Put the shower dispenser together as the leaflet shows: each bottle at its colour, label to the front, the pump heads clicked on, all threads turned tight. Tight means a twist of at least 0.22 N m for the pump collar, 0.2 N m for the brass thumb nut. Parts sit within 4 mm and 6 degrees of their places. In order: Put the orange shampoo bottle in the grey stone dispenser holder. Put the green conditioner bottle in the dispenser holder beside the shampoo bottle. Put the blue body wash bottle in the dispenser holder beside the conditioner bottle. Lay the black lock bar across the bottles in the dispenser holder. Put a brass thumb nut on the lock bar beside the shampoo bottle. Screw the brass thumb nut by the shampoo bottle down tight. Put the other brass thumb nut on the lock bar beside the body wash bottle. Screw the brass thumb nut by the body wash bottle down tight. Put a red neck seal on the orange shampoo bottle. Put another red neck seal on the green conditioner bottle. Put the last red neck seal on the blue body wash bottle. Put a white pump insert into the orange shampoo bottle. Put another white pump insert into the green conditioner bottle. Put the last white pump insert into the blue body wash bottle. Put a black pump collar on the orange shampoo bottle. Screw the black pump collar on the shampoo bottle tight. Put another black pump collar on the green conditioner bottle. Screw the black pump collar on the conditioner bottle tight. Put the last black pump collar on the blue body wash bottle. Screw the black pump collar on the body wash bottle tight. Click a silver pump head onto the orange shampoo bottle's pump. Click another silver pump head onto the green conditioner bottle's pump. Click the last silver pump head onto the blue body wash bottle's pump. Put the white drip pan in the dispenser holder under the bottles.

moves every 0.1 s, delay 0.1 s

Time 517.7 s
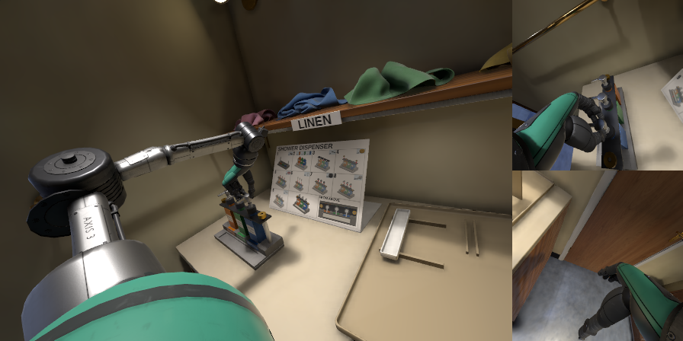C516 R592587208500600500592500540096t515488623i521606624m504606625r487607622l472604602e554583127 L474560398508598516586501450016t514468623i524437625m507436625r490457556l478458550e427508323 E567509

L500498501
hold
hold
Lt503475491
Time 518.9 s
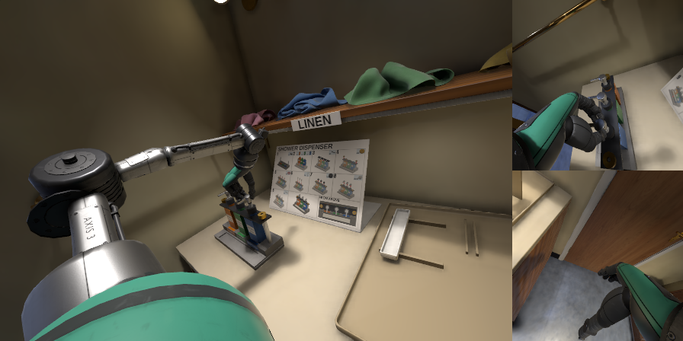C516 R592587208500600500592500540096t515488623i521606624m504606625r487607622l472604602e554583128 L474561398508598517587502450016t515468624i524437625m507436625r490457556l478458550e426509324 E567509

hold
L500508501
hold
hold
L500505500
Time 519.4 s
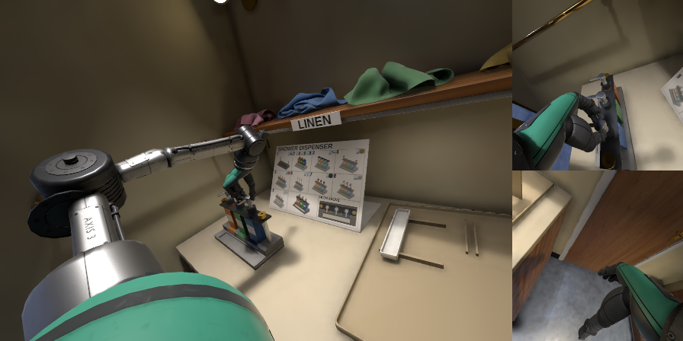C516 R592587208500600500592500540096t515488623i521606624m504606625r487607622l472604602e554583128 L474562398508598517586502450016t515468624i524437625m507436625r490457556l478458550e426509324 E567509

L500502500
hold
L500502500
L500502500
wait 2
L500500500
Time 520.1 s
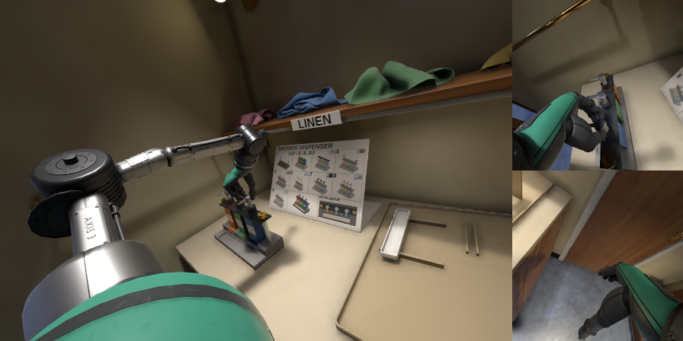C516 R592587208500600500592500540096t515488623i521606624m504606625r487607622l472604602e554583127 L474561398508598516586501450016t515468624i524437625m507436625r490457556l478458550e427509323 E567509

L500499500
hold
hold
L500498500
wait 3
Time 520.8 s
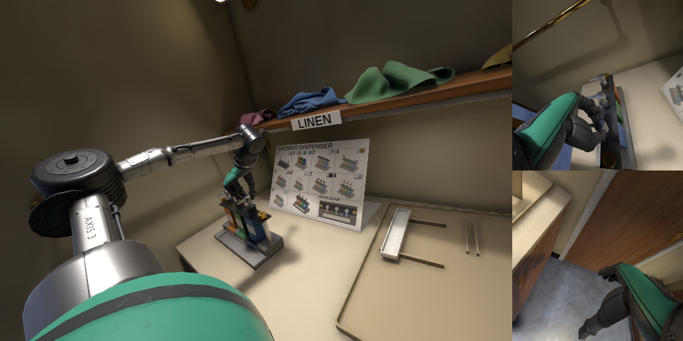C516 R592587208500600500592500540096t515488623i521606624m504606625r487607622l472604602e554583127 L474561398508598516586501450017t515468624i524437625m507436625r490457556l478458550e427509323 E567509

Lt502483495i499507498m499509496
Lt501500500i500501500m500501500
Lt500501500i500499500m500499500
L500498499t500501500i500498500m500498500
Lt500501500i500498500m500498500
Lt500502500i500497500m500497500
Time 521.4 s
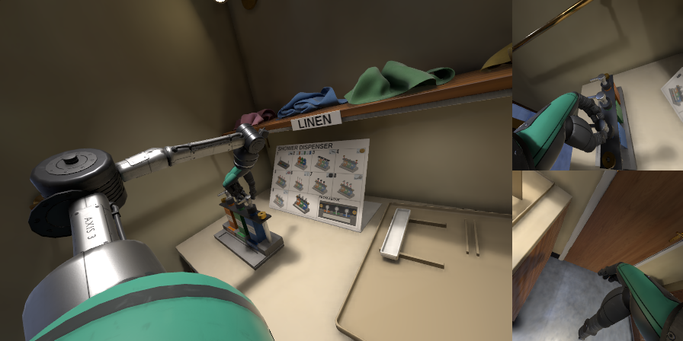C516 R592587208500600500592500540096t515488623i521606624m504606625r487607622l472604602e554583127 L474561398508598516587501450022t515471624i524435625m507434625r490457556l478458550e427509323 E567509

Lt500505500i500496500m500496500r500502503l500501503
Lt500504500i500496500m499498500r500501503
Li500498500r500502506l501502506
Lr500501503l500501503
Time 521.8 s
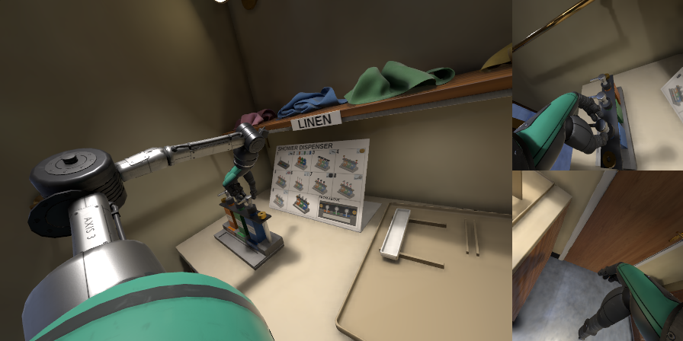C516 R592587208500600500592500540096t515488623i521606624m504606625r487607622l472604602e554583127 L474561398508598516586501450030t515475624i524430625m506431625r490458560l478460554e427509323 E567509

Ll501502503
Lr500500502l501501503
hold
Lr500500502
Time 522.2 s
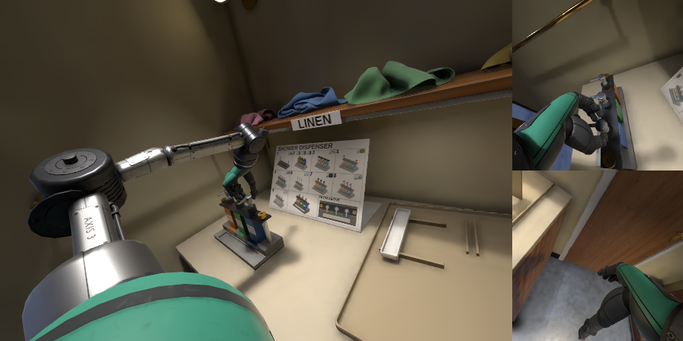C516 R592587208500600500592500540096t515488623i521606624m504606625r487607622l472604602e554583127 L474561398508598516586501450030t515475624i524430625m506431625r490459563l479461558e427509323 E567509

Lr500500502l500500501
L500498500t500497500i500502500m500503500r500501503l500500501
L500489498500503500500t500495500i500504500m500505500
L502480494500506500500m500505500
L511481485500513500500t500496500i500504500m500504500
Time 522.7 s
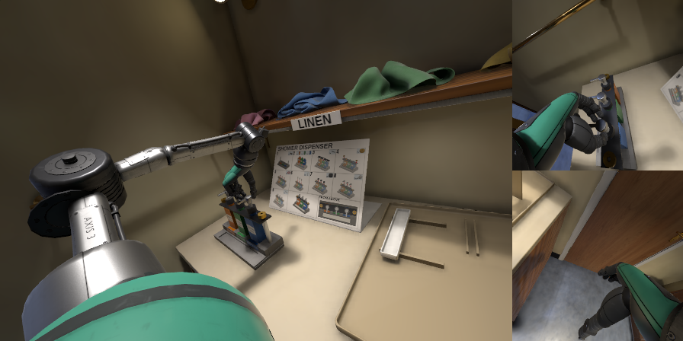C516 R592587208500600500592500540096t515488623i521606624m504606625r487607622l472604602e554583127 L475557397509598516584501447022t515471624i524434625m506435625r490460566l479461559e426508322 E567509

L522490476499520501500i500504500
L530504469499529501500t500497499i499501500m500502499r500500499
L533513467499534501500t501490497i499504499m500506498r500500498l500499498
L533518468499537501500t500499500i499500500m500501500r500499500l500499500
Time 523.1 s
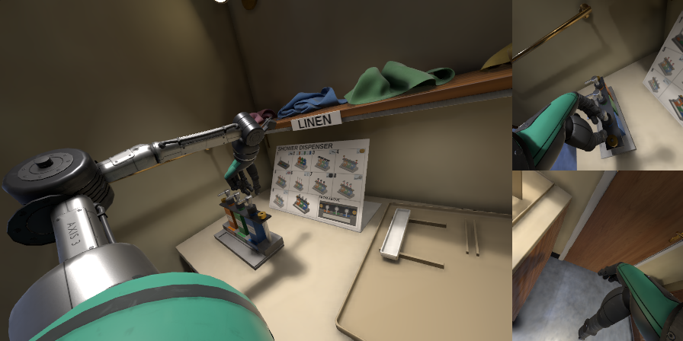C516 R592587208500600500592500540096t515488623i521606624m504606625r487607622l472604602e554583127 L484556387511599512565501424016t515468624i524437625m506438625r490460566l479461559e420508317 E567509

L531519470498539502500t500496499i500503499m500502499r500500499l500500499
L529519473499539502500t501492498i499505499m500503499r500500497l500500498
L529519476499539501500t500504501i501500501m500497501r500500501l500500501
L529518478499539501500
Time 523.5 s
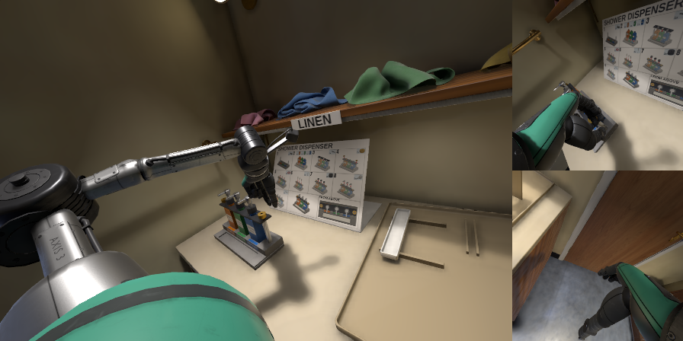C516 R592587208500600500592500540096t515488623i521606624m504606625r487607622l472604602e554583127 L497564375512599503517501401004t516460622i523441624m506442624r490460563l478461557e415513315 E567509

L529517480500539501500t499508502i501497501r500500502
L530516482500538501500
L531516483500538501500
L532515485501539501500
